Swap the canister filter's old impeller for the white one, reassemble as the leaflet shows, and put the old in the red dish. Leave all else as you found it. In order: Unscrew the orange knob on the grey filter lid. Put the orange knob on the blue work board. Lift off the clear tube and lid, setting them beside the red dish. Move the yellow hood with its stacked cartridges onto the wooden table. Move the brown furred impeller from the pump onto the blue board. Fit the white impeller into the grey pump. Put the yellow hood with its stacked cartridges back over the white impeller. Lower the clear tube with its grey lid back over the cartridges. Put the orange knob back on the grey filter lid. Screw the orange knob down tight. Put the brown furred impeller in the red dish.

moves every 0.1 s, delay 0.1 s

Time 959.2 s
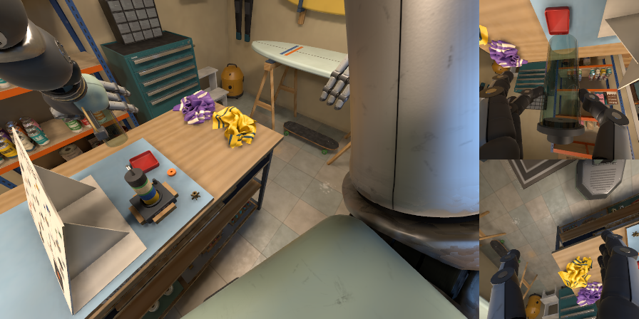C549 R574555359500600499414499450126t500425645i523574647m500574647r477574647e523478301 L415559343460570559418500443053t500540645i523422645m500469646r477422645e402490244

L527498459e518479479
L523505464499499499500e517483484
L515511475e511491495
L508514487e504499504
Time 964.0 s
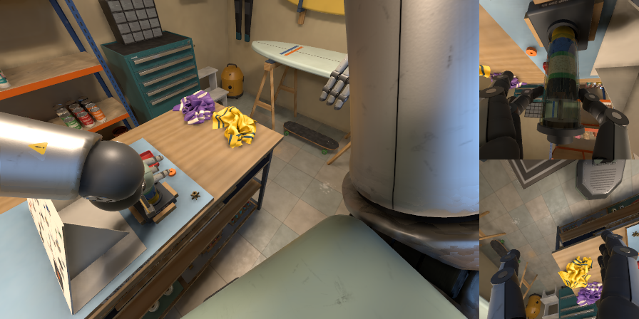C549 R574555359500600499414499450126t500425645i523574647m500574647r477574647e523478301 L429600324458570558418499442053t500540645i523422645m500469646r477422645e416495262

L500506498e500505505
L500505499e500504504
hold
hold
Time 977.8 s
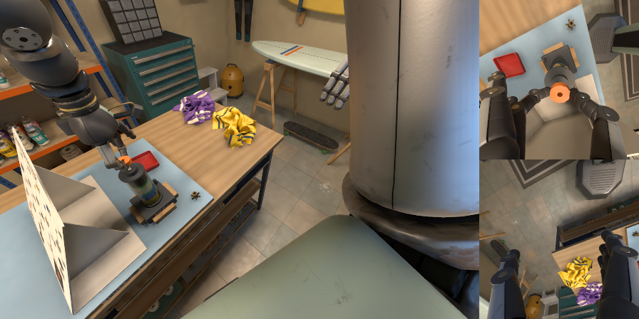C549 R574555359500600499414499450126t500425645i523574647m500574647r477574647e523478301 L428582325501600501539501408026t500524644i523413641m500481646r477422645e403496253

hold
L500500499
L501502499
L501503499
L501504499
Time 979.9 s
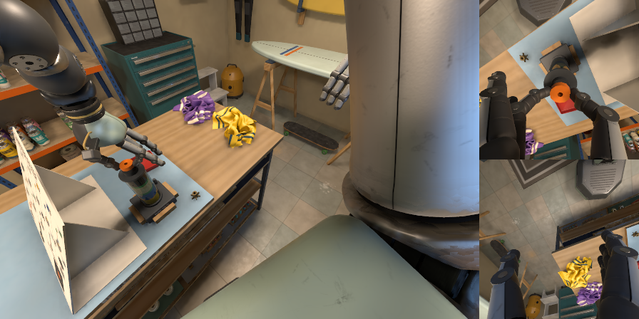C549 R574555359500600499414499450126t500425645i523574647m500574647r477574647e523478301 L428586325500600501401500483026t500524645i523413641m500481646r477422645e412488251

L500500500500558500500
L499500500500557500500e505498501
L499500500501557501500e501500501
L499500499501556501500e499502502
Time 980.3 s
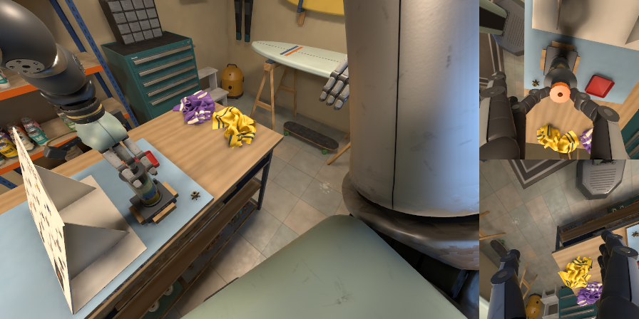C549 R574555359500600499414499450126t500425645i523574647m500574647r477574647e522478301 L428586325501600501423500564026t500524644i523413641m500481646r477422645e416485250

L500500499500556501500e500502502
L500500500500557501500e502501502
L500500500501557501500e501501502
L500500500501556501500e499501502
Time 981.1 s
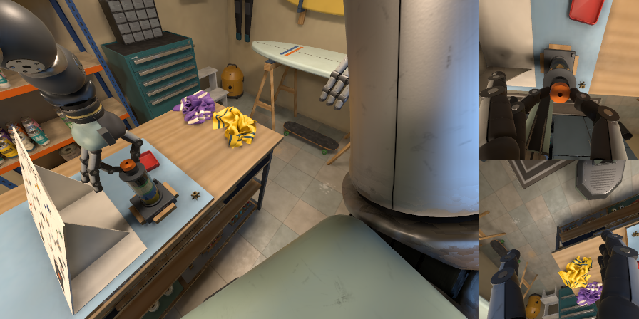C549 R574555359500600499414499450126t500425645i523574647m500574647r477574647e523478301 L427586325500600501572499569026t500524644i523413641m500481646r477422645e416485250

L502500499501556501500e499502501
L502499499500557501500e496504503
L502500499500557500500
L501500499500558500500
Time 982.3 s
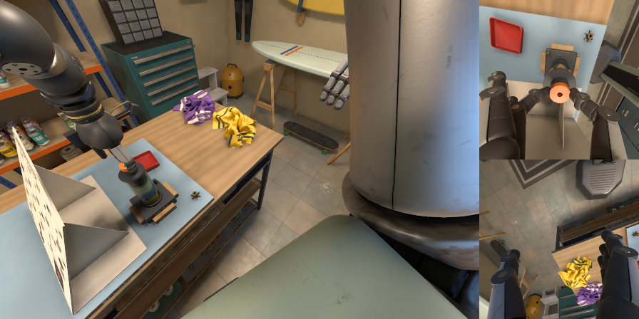C549 R574555359500600499414499450126t500425645i523574647m500574647r477574647e523478301 L428586325500600501580501440026t500524644i523413641m500480646r477422645e420483249

L501500499500489500500e491507504
L501500499500471499500t500501500e476516507
L500500498500451499500t500502500m500500499
L499500497500441499500t500504500m500498500
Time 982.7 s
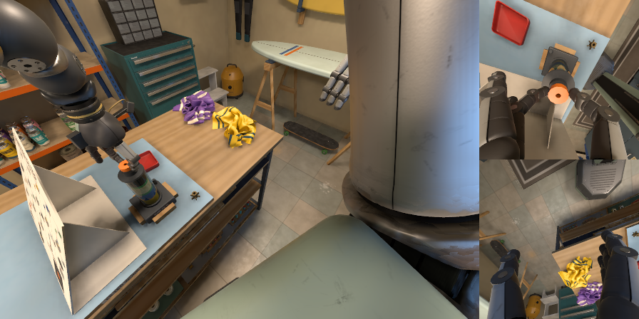C549 R574555359499600499414499450126t500425645i523574647m500574647r477574647e522478301 L428586325500600501595500468030t500525645i523413641m500477647r477422645e415486250

L500500497500440500500m500498499
L501499497500440500500t500502500
L500499498500441499500m500499500
L500500498500441499500
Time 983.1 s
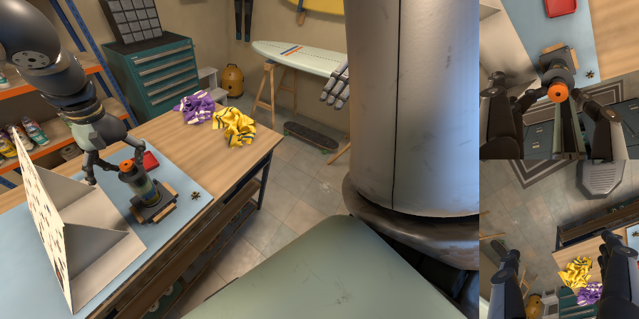C549 R574555359500600499414499450126t500425645i523574647m500574647r477574647e523478301 L428586325500600501590500544036t500528645i523413641m500475646r477422645e408491252

L500500499500441499500m500501500
L500500499500440500500i500494496m500499500r500490495e495509505
L500499499500440500500i500492494r500486492
L501499498500441500500r500486492
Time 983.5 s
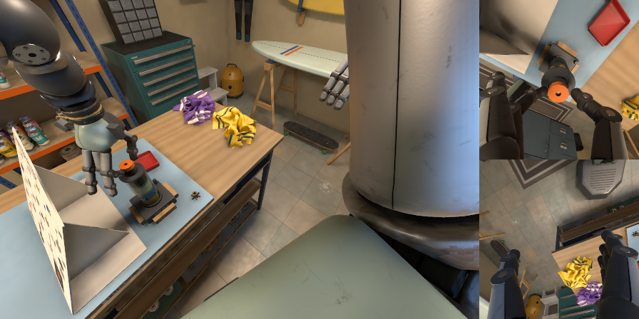C549 R574555359500600499414499450126t500425645i523574647m500574647r477574647e523478301 L428586324500600501521499598037t500528645i523412640m500474646r477420644e403496254

L501499498500441499500i500496497r500487491e495508505
L500500498500441499500i500495496r500489492e500502503
L500500499500440499500i500489491r500492493e502500502
L501500499500440500500i500491493r500495496e502501502
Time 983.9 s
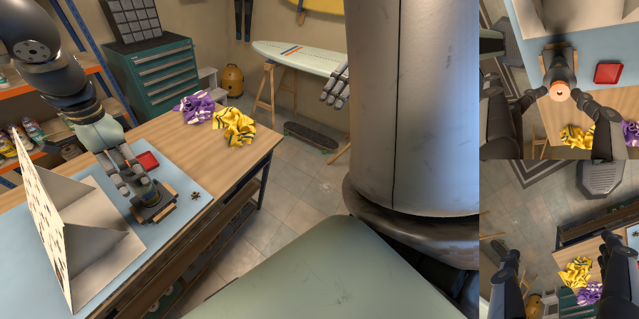C549 R574555359500600499414499450126t500425645i523574647m500574647r477574647e523478301 L428586324500600501429500571038t500528645i523406636m500473646r477401633e401499255

L501499499500441500500e502501502
L500499499500440499500t500501500e501501502
L500499499500440499500e500501502
L500499498500441499500i500499499e502499501
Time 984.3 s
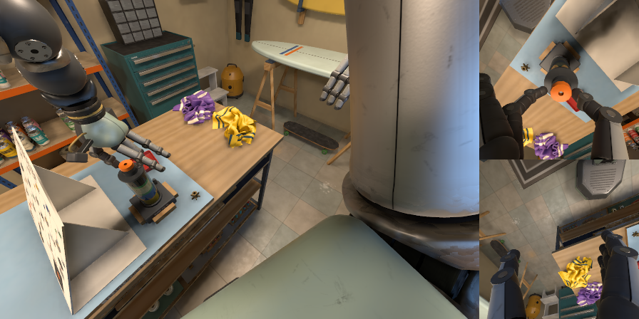C549 R574555359500600499414499450126t500425645i523574647m500574647r477574647e523478301 L428586325500600501401500489038t500529645i523398630m500473646r477398630e401499255

L500499498500441500500e501501501
L499499499500440500500r500500499e501500501
L499500499500440499500e499502502
L500500499500441499500r500499499e500500501
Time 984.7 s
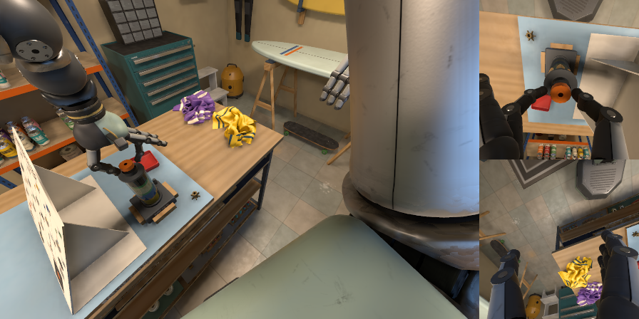C549 R574555359500600499414499450126t500425645i523574647m500574647r477574647e523478301 L428586325500600501446500416038t500529645i523397629m500473646r477399631e401499255

L499500498500441500500e500502502
L499499498500441500500r500497498
L500499498501445500500r500497497e496507503
L500499499500465500500r500498498
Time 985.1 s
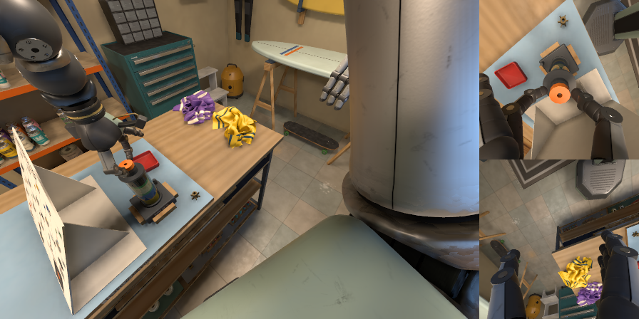C549 R574555359500600499414499450126t500425645i523574647m500574647r477574647e523478301 L428586325500600500530500405038t500529645i523397629m500473646r477399631e400500256

L500499499
hold
hold
Lt500499500m500501500
L499499498501501500500t500496500m500505500
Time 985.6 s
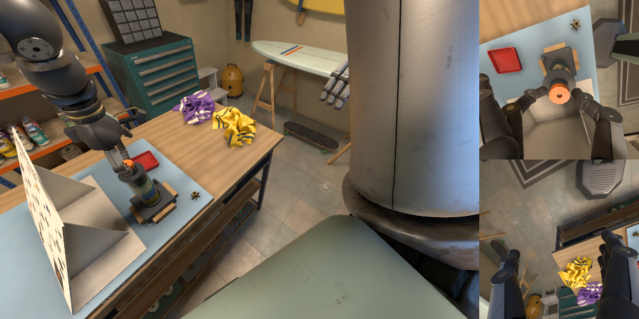C549 R574555359500600499414499450126t500425645i523574647m500574647r477574647e523478301 L428586325500600500549500413038t500529645i523397629m500473646r477398629e400501256

L499499498501504500500
L500499498500511500500t500496500m500505500e503496499
L500499499500530500500t500496500m500505500
L501499499500548500500t500496500m500501500
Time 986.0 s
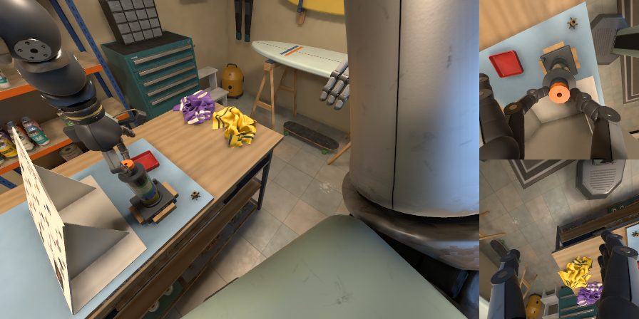C549 R574555359500600499414499450126t500425645i523574647m500574647r477574647e523478301 L428586325500600501537501407031t500526645i523397629m500478647r477398629e400500255

L500499499500557500500t500497499i500501501m500505498r500501501e510489497
L500499499500560501500t500491497i500505504m500515494r500505504
L500499499500560501500t500485494i500506505m500524490r500506505
L500499499500559500500t500483494i500506505m500524490r500506505e511489497
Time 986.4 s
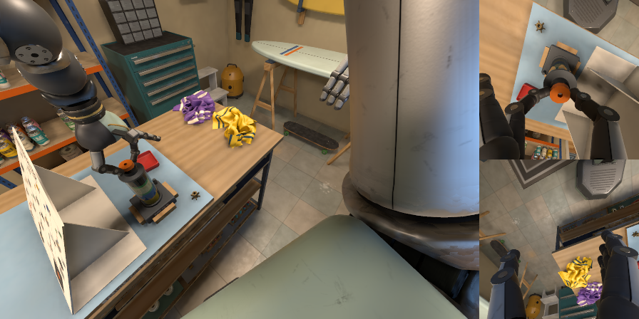C549 R574555359500600499414499450126t500425645i523574647m500574647r477574647e523478301 L428586325500600501455500411027t500525645i523400631m500480646r477400631e404496254

L499499499501560500500t500483494i500506505r500506505
L499499499501560500500i500506505r500506505
L500499499500559501500i500507505r500507505e515488497
L500499500500560501500i500507504r500507504
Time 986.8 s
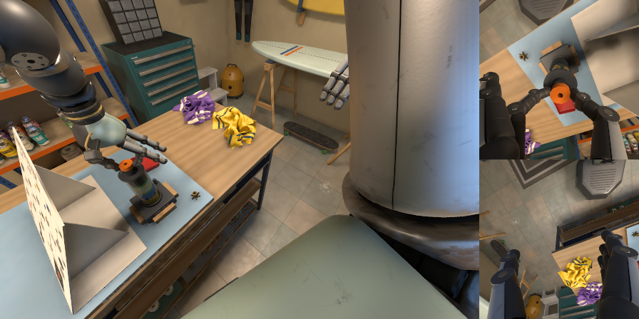C549 R574555359500600499414499450126t500425645i523574647m500574647r477574647e523478301 L428586324500600501402501479026t500524644i523406637m500481646r477407637e408491252

L500498500500560501500
L500499500500559500500i500505503r500505503e516489497
L500499500501558500500i500507504r500507504
L500499500501558501500e510494499
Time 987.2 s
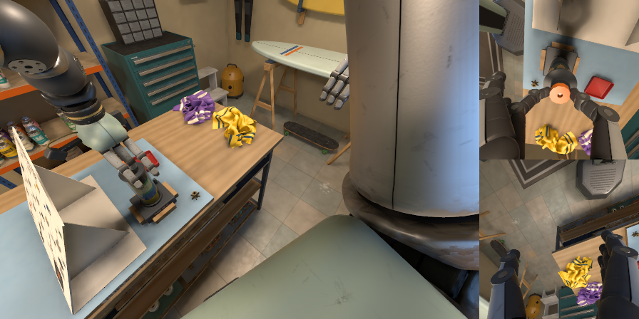C549 R574555359500600499414499450126t500425645i523574647m500574647r477574647e523478301 L428586324500600500422500563026t500524644i523414641m500480646r477414641e414486250

L500499500500557501500e505498501
L500499500500557500500e502500501
L500499499500557500500e499501501
L500499499501557501500e498502501
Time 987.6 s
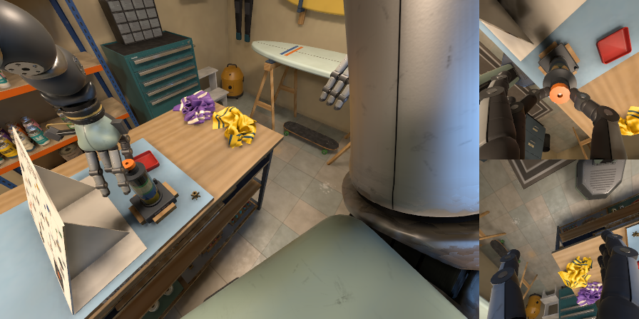C549 R574555359500600499414499450126t500425645i523574647m500574647r477574647e523478301 L428586324500600501496499600026t500524644i523419644m500481646r477419644e418484250

L501499499501557501500e500501501
L501498499500557500500e500501502
L502498500500557500500e500501502
L502498500500557500500e501500502
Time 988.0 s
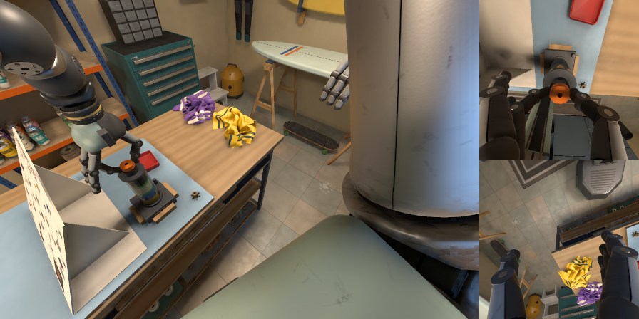C549 R574555359500600499414499450126t500425645i523574647m500574647r477574647e523478301 L427586324500600501572499569026t500524644i523419644m500480646r477419644e417484250

L502498499501557501500e501501501
L502498499501556501500e500501501
L501498499500557500500
L501498499500559500500e510496501
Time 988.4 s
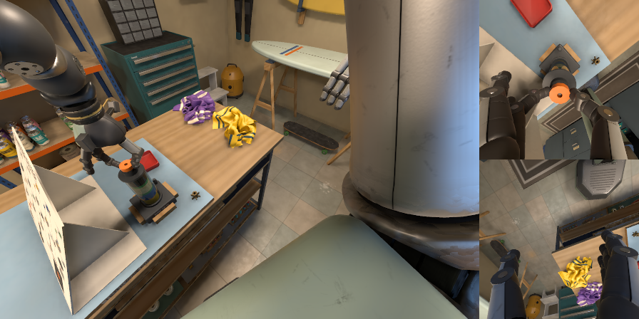C549 R574555359500600499414499450126t500425645i523574647m500574647r477574647e523478301 L427586325500600501600500491026t500524644i523419644m500480646r477419644e418484249

L501498499500548500500i500502500r500501500
L501498498500525500500
hold
Li500501501r500502501
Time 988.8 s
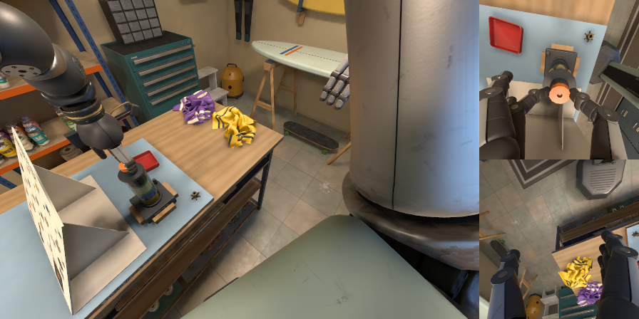C549 R574555359500600499414499450126t500425645i523574647m500574647r477574647e523478301 L428586325500600501580501440026t500524644i523421644m500480646r477420644e421482249

L500498499500500500500
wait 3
L500498498
hold
L500497498
hold
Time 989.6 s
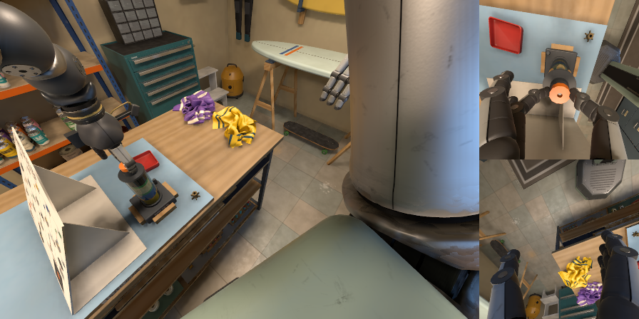C549 R574555359500600499414499450126t500425645i523574647m500574647r477574647e523478301 L428586325500600501580501440026t500524644i523422645m500480646r477422645e421482249

hold
Lt500487496m500519493
L501497498500499500500t500495499m500508498e495503503
L501498498500496500500t500501500m500499500e491505503
L500498499500490500500e488508504
L500498498500470499500e479514505
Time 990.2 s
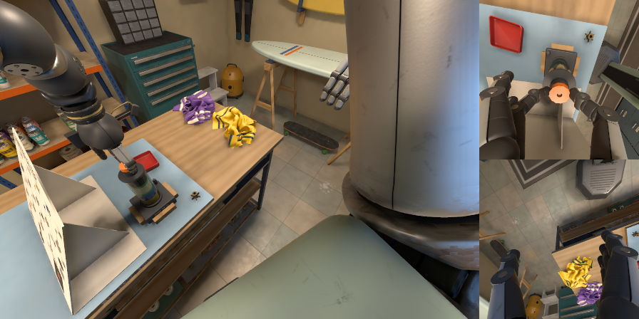C549 R574555359500600499414499450126t500425645i523574647m500574647r477574647e523478301 L428586325500600501582501442028t500524645i523422645m500479647r477422645e419483249

L500499498500451499500t500501500m500500499e471521508
L499501498500443499500t500503500m500499500
L499501498500441500500t500504500m500498499
L501500497500440500500t500502500
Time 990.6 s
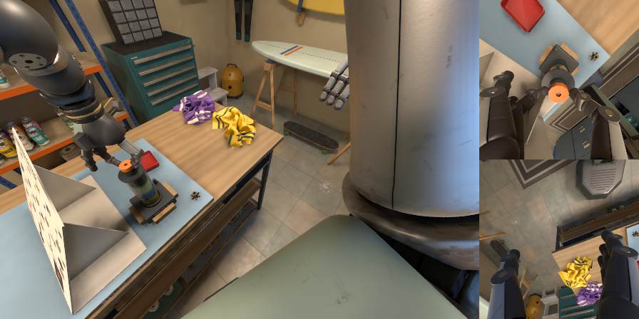C549 R574555359500600499414499450126t500425645i523574647m500574647r477574647e523478301 L428586325501600501600499501032t500526645i523422645m500476646r477422645e409490251

L502499497500441500500i500493496m500498500r500493496
L501499498500440499500i500486492m500498500r500486493
L500500499500441499500e493510505
L499500499500440499500t500501500i500489493m500499500r500489493
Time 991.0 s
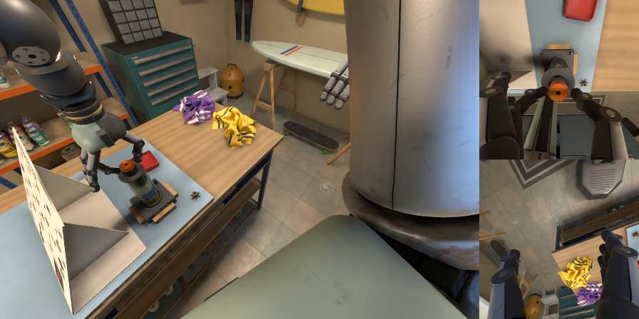C549 R574555359500600499414499450126t500425645i523574647m500574647r477574647e523478301 L428586324500600501562499578036t500528645i523416642m500474646r477416642e403495253

L500499498500441500500i500490493r500491493e495508505
L501499498500441500500i500491493r500492493
L501500499500441499500i500492494r500491493e499504503
L500500499500440499500i500495496r500494495e501501502
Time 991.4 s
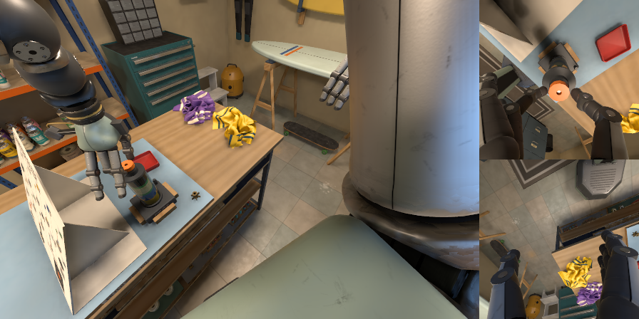C549 R574555359500600499414499450126t500425645i523574647m500574647r477574647e523478301 L428586324500600501489499599037t500528645i523404635m500473646r477406637e401499255

L500499498500440500500r500494495e503499501
L501499498500441500500e501502502
L501499499500441499500i500499499r500496496e500503503
L500499499500440499500i500498498r500498498e501500502
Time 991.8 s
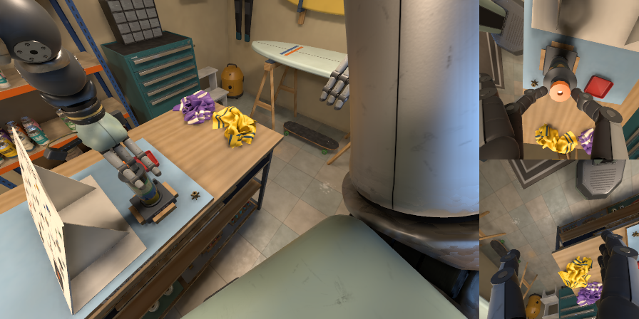C549 R574555359500600499414499450126t500425645i523574647m500574647r477574647e523478301 L428586324500600501410499544038t500529645i523399631m500473646r477400631e401499255

L499500499500440499500r500498498e502499501
L500500499500441499500r500497497e502499501
L500499499500441500500e500502502
L500499498500440500500e501501502
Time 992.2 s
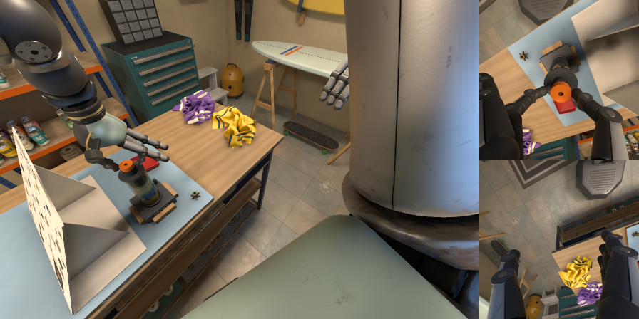C549 R574555359500600499414499450126t500425645i523574647m500574647r477574647e523478301 L428586325500600501409501458038t500529645i523399631m500473646r477400631e401499255

L500499498500440499500i500497497e500502501
L499499499500441499500r500498498e500500501
L499499499500440500500
L500499499500440500500r500496496e499503502
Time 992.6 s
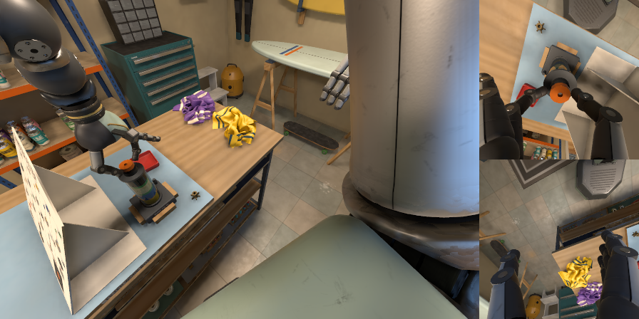C549 R574555359500600499414499450126t500425645i523574647m500574647r477574647e523478301 L428586325500600500476500403038t500529645i523399631m500473646r477400632e401499255

L500500498500445499500r500496496e500502500
L500499498500465500500r500497497
hold
L500500498501498500500
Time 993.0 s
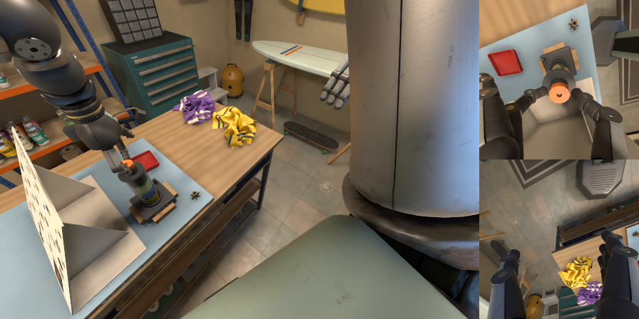C549 R574555359500600499414499450126t500425645i523574647m500574647r477574647e523478301 L428586325500600500548500412038t500529645i523399631m500473646r477400632e401500255

Lr500497498
hold
L499499499r500496496
Lr500498498
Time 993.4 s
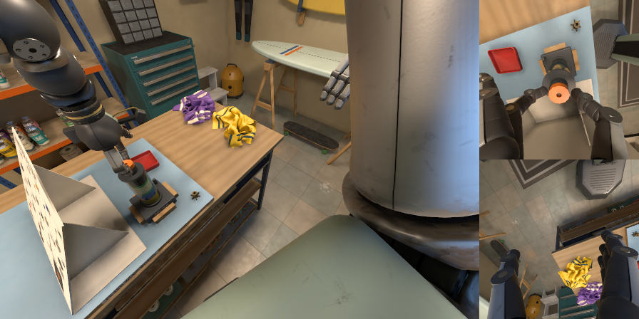C549 R574555359500600499414499450126t500425645i523574647m500574647r477574647e523478301 L428586324500600501550501413038t500529645i523399631m500473646r477399631e400500255

Lt500497500i500498498m500502500
L500499498500501500500t500496500m500504500
L500499498500503500500t500496500
L499499498500506500500t500496500m500504500
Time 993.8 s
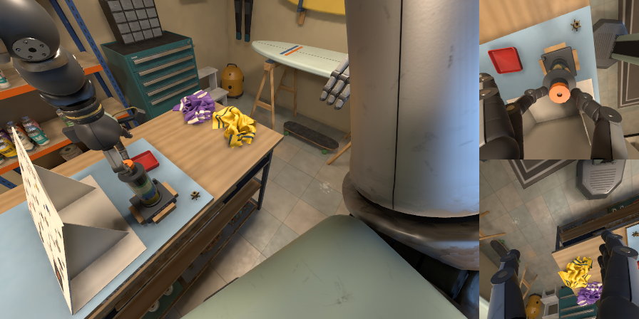C549 R574555359500600499414499450126t500425645i523574647m500574647r477574647e523478301 L428586325500600501549501413035t500527645i523400631m500475646r477397629e400500255

L500499499500519500500t500501500m500504500
L500499499500540501500t500501500e507492499
L500499499500554501500t500496499i500498498m500504499r500501501
L500499498500559500500t500489497i500501500m500513495r500505504e510488497
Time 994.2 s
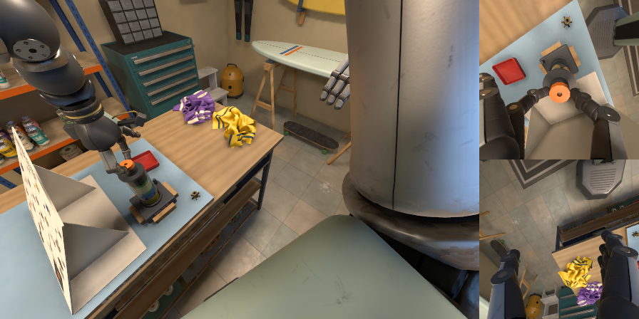C549 R574555359500600499414499450126t500425645i523574647m500574647r477574647e523478301 L428586325500600501519501402030t500526645i523400631m500478646r477397629e401498255

L501500498500560500500t500483494i500504503m500522491r500506505
L500499498501560501500t500483494i500505504m500523490r500506505
L500499499501559501500i500505503m500524491r500506505e513488497
L500499499500559500500t500483495i500503502r500506505
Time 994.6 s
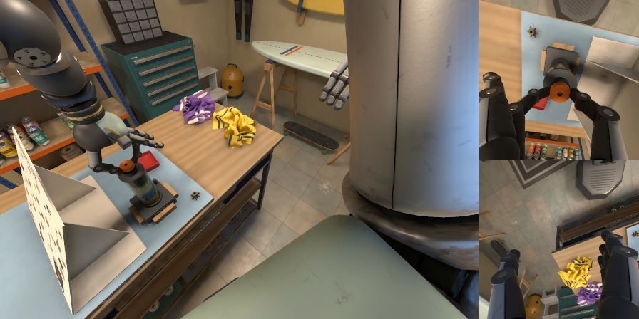C549 R574555359500600499414499450126t500425645i523574647m500574647r477574647e523478301 L428586324500600501445501417027t500524644i523405636m500480645r477402633e405494253

L500498499500559501500i500502501m500523491r500507505
L500499499500560501500r500507504e515489497
L500499499500560501500
L500499499500559500500i500497498r500506503
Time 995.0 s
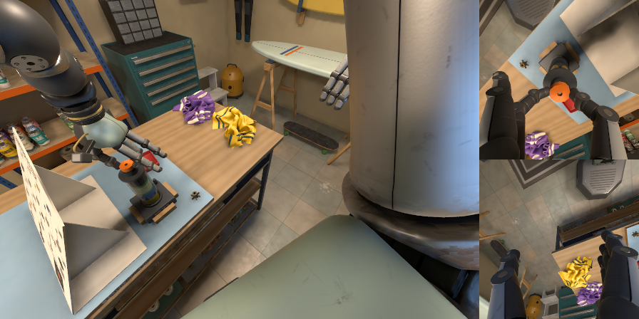C549 R574555359500600499414499450126t500425645i523574647m500574647r477574647e523478301 L428586324500600501400500490026t500524645i523414642m500480646r477409639e411488251

L500499499500559500500r500507504e516490498
L500499499500558501500e511493499
L500499499501557501500t500484494r500506503
L500499499500557500500e502499501
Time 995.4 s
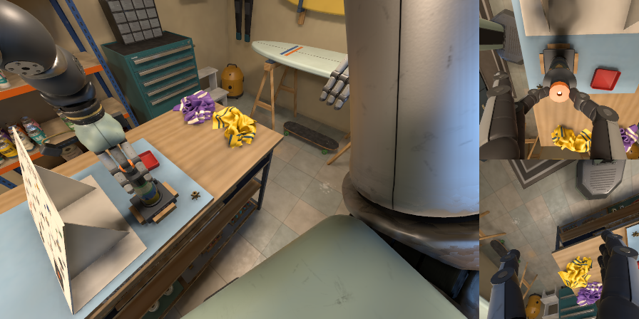C549 R574555359500600499414499450126t500425645i523574647m500574647r477574647e523478301 L428586324500600501437499578026t500524645i523415642m500480646r477418643e417484250

L500499499500557501500e498502502
L500499500500557501500e498502502
L500499499500557500500e501501501
L500498499501556500500e500501501
